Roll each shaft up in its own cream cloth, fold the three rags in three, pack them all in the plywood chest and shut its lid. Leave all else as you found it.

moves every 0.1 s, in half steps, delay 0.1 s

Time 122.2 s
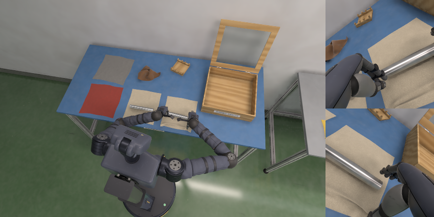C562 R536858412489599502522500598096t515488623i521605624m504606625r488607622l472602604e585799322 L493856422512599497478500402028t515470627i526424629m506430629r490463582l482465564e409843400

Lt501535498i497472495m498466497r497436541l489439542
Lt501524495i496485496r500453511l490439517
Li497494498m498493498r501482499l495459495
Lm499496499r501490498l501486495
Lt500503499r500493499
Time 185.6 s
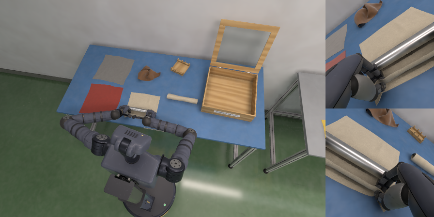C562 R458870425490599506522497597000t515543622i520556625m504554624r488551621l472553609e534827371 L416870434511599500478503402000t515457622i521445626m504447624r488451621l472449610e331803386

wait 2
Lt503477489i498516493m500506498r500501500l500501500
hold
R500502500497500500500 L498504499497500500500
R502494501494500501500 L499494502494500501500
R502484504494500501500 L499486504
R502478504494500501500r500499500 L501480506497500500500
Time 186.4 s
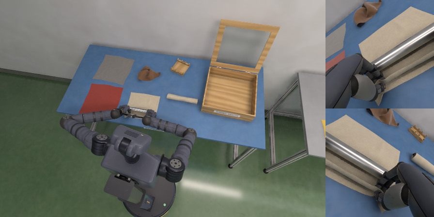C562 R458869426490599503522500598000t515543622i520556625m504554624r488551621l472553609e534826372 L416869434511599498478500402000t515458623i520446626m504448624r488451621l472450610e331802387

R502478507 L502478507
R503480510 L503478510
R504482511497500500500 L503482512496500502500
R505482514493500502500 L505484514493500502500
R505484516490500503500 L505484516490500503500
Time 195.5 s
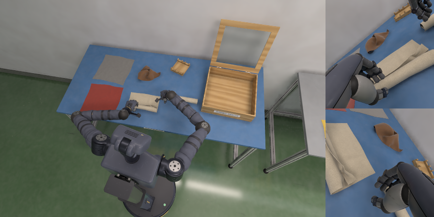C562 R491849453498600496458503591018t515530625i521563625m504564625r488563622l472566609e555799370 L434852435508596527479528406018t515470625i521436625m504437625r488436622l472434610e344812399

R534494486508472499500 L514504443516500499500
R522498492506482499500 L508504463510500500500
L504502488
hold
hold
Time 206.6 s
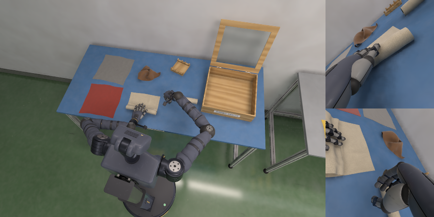C562 R497848451500600500444500583018t515530625i521563625m504564625r488563622l472566609e559800367 L441879432507594534479535409027t556396573i527360601m504347602r483356598l460378586e352830395

L503510515511500496500t499500502i500497497l500504504
L503510515510500497500i500496496l500503502
L502508517510498497500l500502501
L504508518510498497500t500501502l501500500
L504506518508500499500l500499500
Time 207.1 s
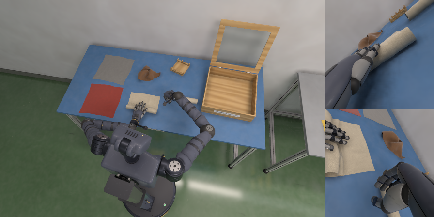C562 R497848451500600500444500583018t515530625i521563625m504564625r488563622l472566609e559800367 L442880437510589545480546413029t556396573i527357597m504347602r483355598l460382589e353832394

L504506518506500499500t499501503l500497498
L505504519t501502503l499497497
L504504521
L504506521t500502503
L504506521t500502503l500499499
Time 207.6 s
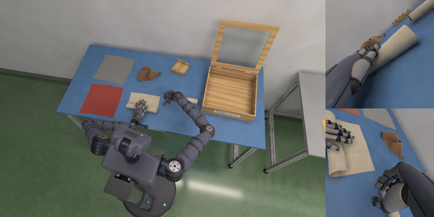C562 R497848451500600500444500583018t515530625i521563625m504564625r488563622l472566609e559800367 L444880443511587548481550415029t556396574i527357597m504347602r483355598l460378586e355832394

L505506519502500501500
L502506520t500501502
L502506520
L502506514
Lt501501501
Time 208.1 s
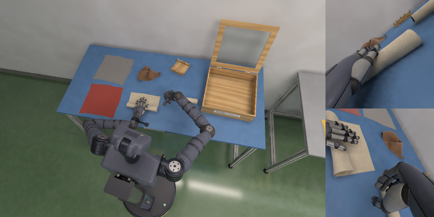C562 R497848451500600500444500583018t515530625i521563625m504564625r488563622l472566609e559800367 L445880447512586549481551416029t555396575i527357597m504347602r483355598l460377585e356832396

hold
Lt502502501
hold
Lt501502501
Lt500501502
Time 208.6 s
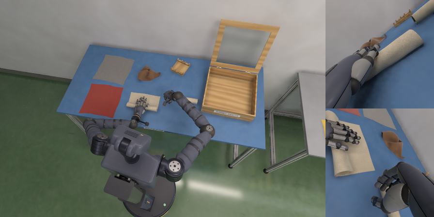C562 R497848451500600500444500583018t515530625i521563625m504564625r488563622l472566609e559800367 L445880448512586549481551416029t555396574i527357597m504347602r483355598l460377585e356832396

Lt503502502
Lt504502502
Lt500501502
Lt500501501
Lt499500501
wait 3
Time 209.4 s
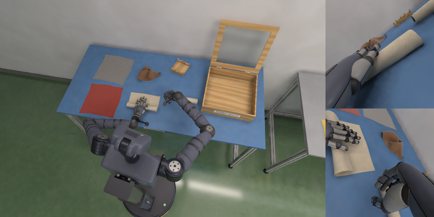C562 R497848451500600500444500583018t515530625i521563625m504564625r488563622l472566609e559800367 L445880448512586549481551416029t556396574i527357597m504347602r483355598l460377585e356832396

L499506502t500501502
hold
hold
Lt499501502
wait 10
Lt501501501
hold
hold
hold
L501506508
L502504517498500503500
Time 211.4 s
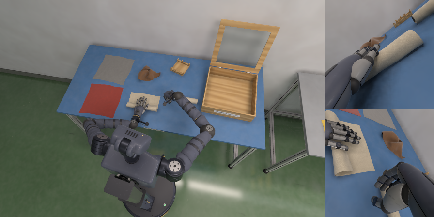C562 R497848451500600500444500583018t515530625i521563625m504564625r488563622l472566609e559800367 L445880448512586549481551416029t556396574i527357597m504347602r483355598l460377585e356832396

L504502524495500504500
L506502525495498504500
L504502524496498505500
L506502522496500505500
L506504522
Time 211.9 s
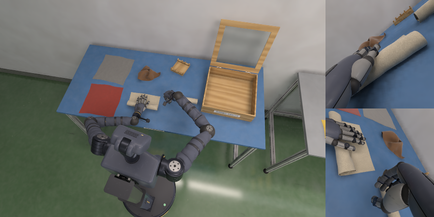C562 R497848451500600500444500583018t515530625i521563625m504564625r488563622l472566609e559800367 L446880454510588546481547414029t556396575i527357597m504347602r483355598l460377585e358831398

L506504522
L506504522497500500500
L506504522t500500501
L506504522499500502500
L504506524
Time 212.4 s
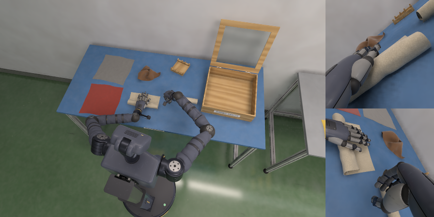C562 R497848451500600500444500583018t515530625i521563625m504564625r488563622l472566609e559800367 L448880460510589544480545413030t556397575i527357597m504347602r483355598l460377585e360831400

L506506522499500502500t501500500
L506506522t501500499
L504506524499500502500
L504508524t499499500
L506508522499500502500t501500500
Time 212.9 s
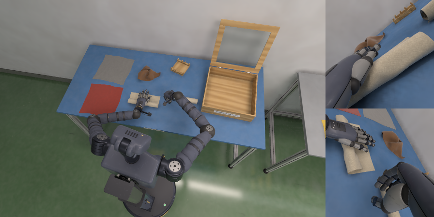C562 R497848451500600500444500583018t515530625i521563625m504564625r488563622l472566609e559800367 L449880466510590543480544413029t556396575i527357597m504347602r483355598l460377585e363830402

L506508522t501500500
L506506522499500502500t501500500
L506506522t502501499
L502506517t501500500
Lt499500500
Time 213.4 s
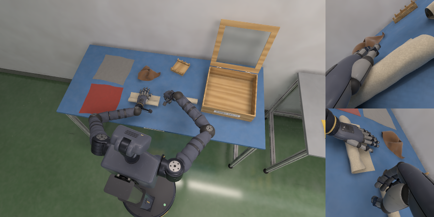C562 R497848451500600500444500583018t515530625i521563625m504564625r488563622l472566609e559800367 L450880472509590542480543412030t557397574i527357597m504347602r483355598l460377585e365830404

hold
hold
L499490489
L497474478
L493476464506500499500
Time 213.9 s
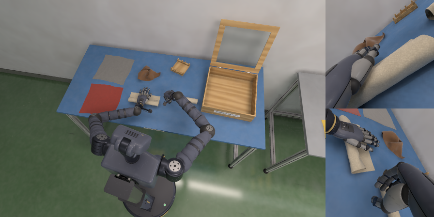C562 R497848451500600500444500583018t515530625i521563625m504564625r488563622l472566609e559800367 L450878470509590542480543412029t555396574i527357597m504347602r483355598l460377585e365830404

L488490450508500499500
L486500443508500499500e478506483
L487500445507498498500
L488500447507500498500
L488504447506500499500
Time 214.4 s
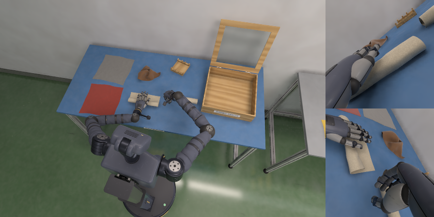C562 R497848451500600500444500583018t515530625i521563625m504564625r488563622l472566609e559800367 L447876455510587549481550415029t555396574i527357597m504347602r483355598l460377585e358831398

L488518453
L491530463503500500500
L495524481
hold
hold
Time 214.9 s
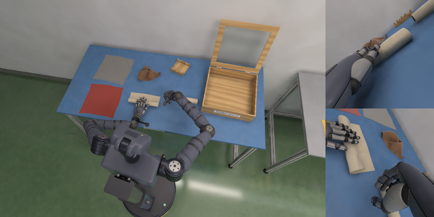C562 R497848451500600500444500583018t515530625i521563625m504564625r488563622l472566609e559800367 L445880448510586551481552417029t555396574i527357597m504347602r483355598l460377585e356834394

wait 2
L500500500
L500502500
hold
L500502500
L500502500
hold
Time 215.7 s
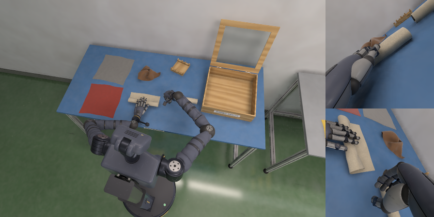C562 R497848451500600500444500583018t515530625i521563625m504564625r488563622l472566609e559800367 L445881448510586551481552417029t555396574i527357597m504347602r483355598l460377585e356834394

L500502500
hold
hold
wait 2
L501502506l500501500
L505500516
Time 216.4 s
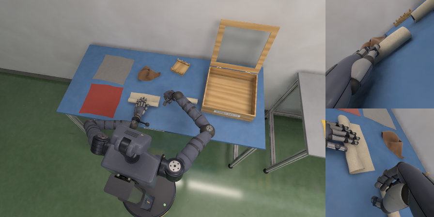C562 R497848451500600500444500583018t515530625i521563625m504564625r488563622l472566609e559800367 L445881448510586551481552417029t555396574i527357597m504347602r483355598l460377585e356835394

L506498525497500500500
L506500528
L506500528
L506500528
L506500528
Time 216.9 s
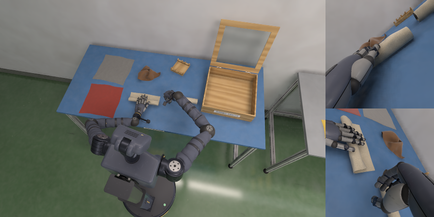C562 R497848451500600500444500583018t515530625i521563625m504564625r488563622l472566609e559800367 L447881455510586550481551416029t555396574i527357597m504347602r483355598l460378585e359834396

L506500528497500500500
L506502528
L506504528
L506504528t501501502
L506504528498500503500
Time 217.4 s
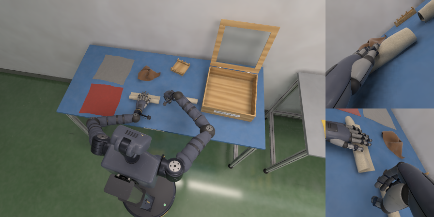C562 R497848451500600500444500583018t515530625i521563625m504564625r488563622l472566609e559800367 L448880463511586549481550416028t555395573i527357597m504347602r483355598l460378585e361834398

L506504528t501502503
L506504528
L506504528497500500500t501502503
L506506528496500502500
L506508528
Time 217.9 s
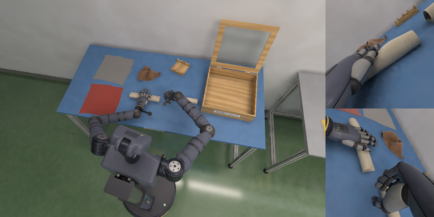C562 R497848451500600500444500583018t515530625i521563625m504564625r488563622l472566609e559800367 L450880470511587548481549415029t556396574i527357597m504347602r483355598l460378585e365833401

L506508528498500503500t501502503
L505508526495500504500t502502503
L505508526t503503502
L506510528t501502502
L506510528498500503500
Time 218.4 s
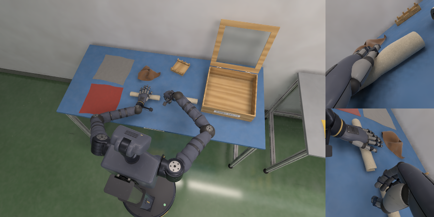C562 R497848451500600500444500583018t515530625i521563625m504564625r488563622l472566609e559800367 L452880478510588546481547414030t555397575i527357597m504347602r483355598l460378585e369832404

L506508528t502501501
L506508528498500503500
L508510529498498503500
L505512529498498503500
L503512522498500503500t499499500
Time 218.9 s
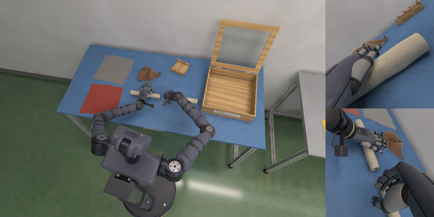C562 R497848450500600500444500583018t515530625i521563625m504564625r488563622l472566609e559800367 L453879485510589544481545413031t557397576i527357597m504347602r483355598l460378585e373831407

Lt499499499
Lt501500499
L496512502t500499499
hold
Lt499499500
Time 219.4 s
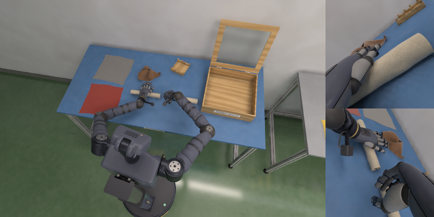C562 R497848451500600500444500583018t515530625i521563625m504564625r488563622l472566609e559800367 L454879487510590543480544412030t558397574i527357597m504347602r483355598l460378585e374831407

Lt500501500
Lt499500500
Lt500500501
hold
L501508498
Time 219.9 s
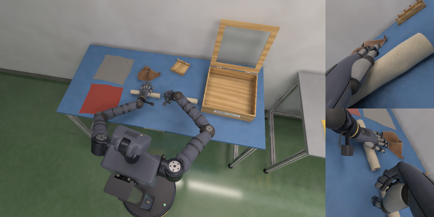C562 R497848451500600500444500583018t515530625i521563625m504564625r488563622l472566609e559800367 L454879487510590543480544412029t556396575i527357597m504347602r483355598l460378585e374831407

L497500500
L494494501t496498500
L497486500t495498500
L500480500
L501478498t499500500
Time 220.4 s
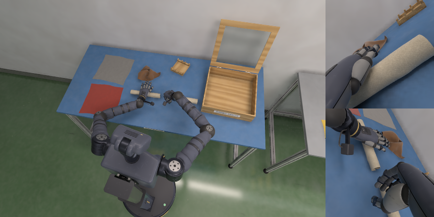C562 R497848451500600500444500583018t515530625i521563625m504564625r488563622l472566609e559800367 L453877487509590543480544412028t553395575i527357597m504347602r483355598l460378585e373830408

L501484498
Lt502500500
Lt503501500
hold
hold
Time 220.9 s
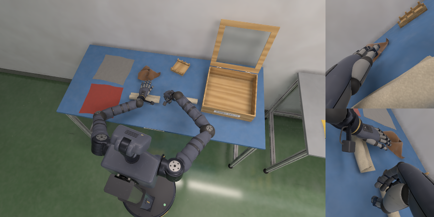C562 R497848451500600500444500583018t515530625i521563625m504564625r488563622l472566609e559800367 L454875487509590543480544412029t555396575i527357597m504347602r483355598l460378585e373829408

hold
hold
hold
hold
R507494485500512500500t500493500i500507500m500507500r500508500l500507500 L494478478496500502500
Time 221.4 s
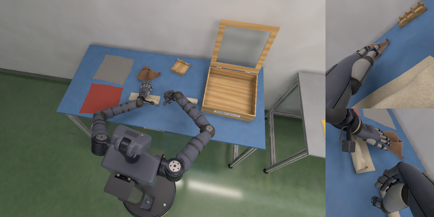C562 R497848451500600500444500583018t515530625i521563625m504564625r488563622l472566609e559800367 L454875487509590543480544412029t555396575i527357597m504347602r483355598l460378585e373829408

R515490471500524503500t500484500i500516500m500515500r500514500l500514500 L488458457490500503500e469474504
R519486466500530503500t500477500i500523500m500518501r500520500l498523500 L484448449490500503500e465470503
R517488465500530503500t500475500i500525500m500521501r500524500l500520499 L488452447490500503500e470474502
R516488467499530504500m500518500l501513498 L495456448488502503500
R516490469499530504500l501507497 L501456447486502502500
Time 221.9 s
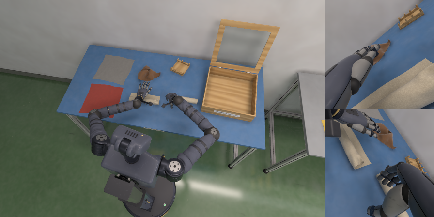C562 R501845442497600501467498595074t515502625i521592626m504589626r488591622l472592608e566799360 L451863473507593535479536409029t555396575i527357597m504347602r483355598l460378585e365823408

R517490468500530503500 L509458446483504502500
R517488465500530503500l500503499 L517460445483506502500
R516488467499530504500l501500500 L522460446482506501500
R516488469499530504500l501500500 L523464447482506501500
R517488468499530502500 L525464448483506499500
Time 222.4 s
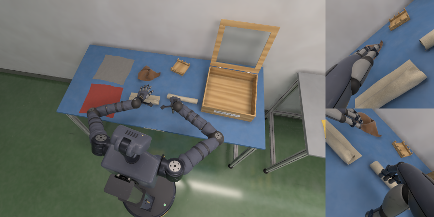C562 R506842434493600503496497600081t515499625i521594626m504595625r488594622l473595607e571799354 L456852458508598520475521406029t555396575i527357597m504347602r483355598l460378585e366819411

R516488467499530502500 L525464446483506499500
R516488467499530504500 L525464446483506499500e521482516
R516490467499530504500 L525464446482506501500
R516490467500530503500 L523464447482506501500
R513490470499528502500e506494492 L522466452484506501500
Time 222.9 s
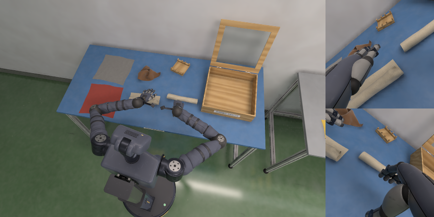C562 R511839425491599505525497597081t515499625i521595626m504595625r488594622l473595607e574798349 L463842443509600503469506405029t555396575i527357597m504347602r483355598l460378585e371815415

R509492482499516502500e502492497 L513480470490504500500
Re501496498 L505492491
R500500500 L500500500
hold
hold
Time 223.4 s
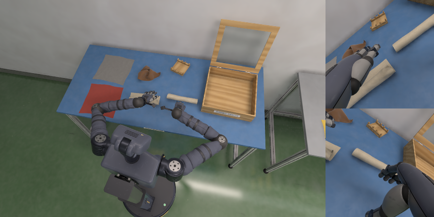C562 R512838423491599505532498595081t515499625i521595626m504595625r488594622l473595607e574798349 L465840439510600498468502405029t555396575i527357597m504347602r483355598l460378585e374814416

hold
Lt504502501i500501502
Lt519519511i498509510m500506506r500502502l500500501
Lt522548530i496519518m500520516r502510510l502502503
Lt500576544i495528521m500531518r503519515l506509511
Lt457591540i496527517m500533516r504524517l509514514
Lt445572522i498519510m500524509r503527514l510515513
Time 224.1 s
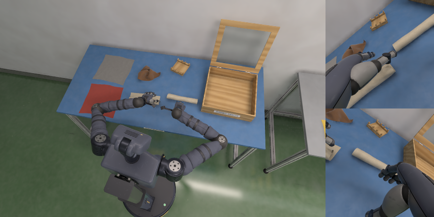C562 R512838423491599505532498595081t515499625i521595626m504595625r488594622l473595607e574798349 L464840439509600498468502405061t572453611i522381618m504372619r485369610l464382591e374814416

Lt457542505m500516504r502519509
Lt481519497r501512504l503505504
Lt489508497
Lt498501500i500498499r500501500
Lt529478501i501493497m500492499r500497499
